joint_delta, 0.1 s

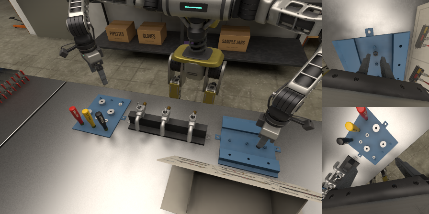R joints 119 56 -122 98 -75 80 -115, 454 -303 1056, 0 0 -100, -47 -88 0, 110. L joints 88 66 -110 93 -92 68 -76, 434 382 903, 0 0 -100, 97 -23 0, 29. Torso joints 478. Base. Camera 896 223 1498, -60 -33 -73, -40 91 -8

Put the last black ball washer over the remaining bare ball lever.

L498500499501497497502500 B500500500
